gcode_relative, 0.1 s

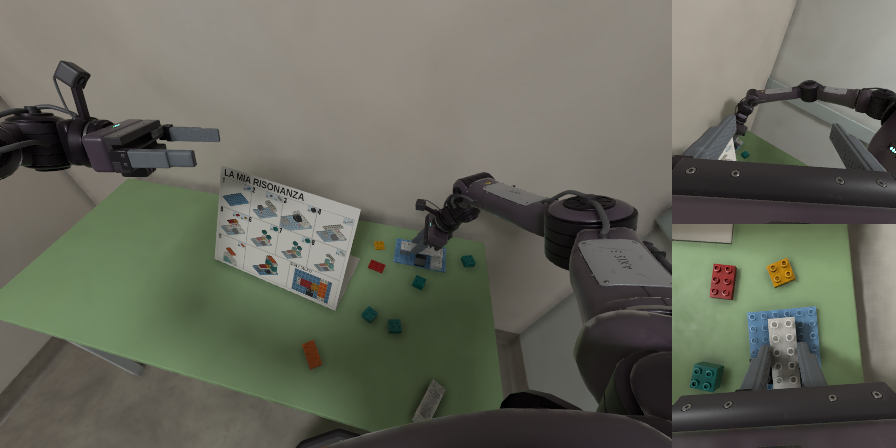R 582 -412 45, 20 33 -92, 86 -51 0, 31. L 536 69 517, -21 -98 -7, -94 18 30, 110. Base. Head -16 48. Camera 132 -22 752, 64 -18 -75, -28 -96 0

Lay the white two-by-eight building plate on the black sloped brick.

T1 G91 G1 X-0.1 Y0.3 Z-2.0 A0.0 B0.0 C0.0 S0.0
T2 G91 G1 X-0.3 Y0.3 Z0.1
